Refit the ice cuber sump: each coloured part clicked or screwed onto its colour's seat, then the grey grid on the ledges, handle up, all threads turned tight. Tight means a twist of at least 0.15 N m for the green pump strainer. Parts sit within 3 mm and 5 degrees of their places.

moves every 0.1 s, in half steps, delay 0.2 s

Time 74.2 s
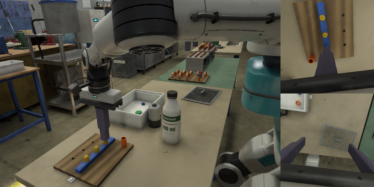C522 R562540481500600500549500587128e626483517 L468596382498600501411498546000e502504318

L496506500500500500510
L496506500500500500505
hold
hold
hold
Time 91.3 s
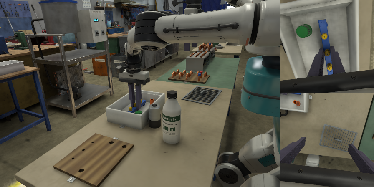C522 R562540481500600500549500587128e626483517 L493600447500600500412500548019e508511377

L499550494
hold
hold
hold
L499538494
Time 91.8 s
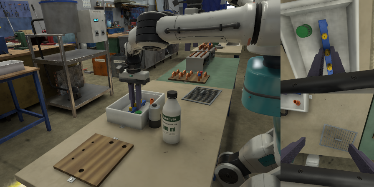C522 R562540481500600500549500587128e626483517 L493600447500600500412500548019e509512377

L500526496
L499512498
L500500500
L500496500
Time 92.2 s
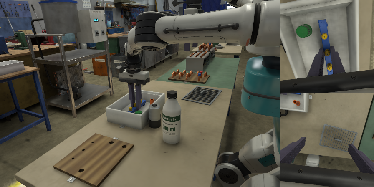C522 R562540481500600500549500587128e626483517 L493600447500600500412500548019e508512377

hold
hold
hold
R509518504500516500460 L500498500500500500512
R517538507500536500460 L500500500
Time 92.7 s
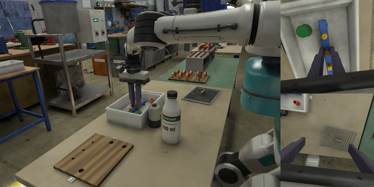C522 R561540481500600500549500587128e626483517 L493600447500600500412500548019e508511377

R524554510500552500460
R527562513500560500460 L500498500
R531566515500564500460 L500486500
R531568515500566500460e538524507 L499470498
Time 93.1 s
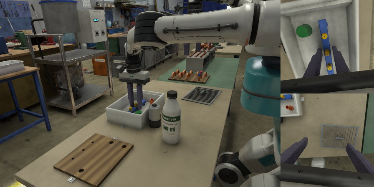C522 R565547482500600500569500573104e630486519 L493600447500600500412500548031e508511377

R532568513500568500460 L498454492
R530566513500566500468 L494446480
R531566515500566500500 L484454457
R530566513500566500500 L474468430
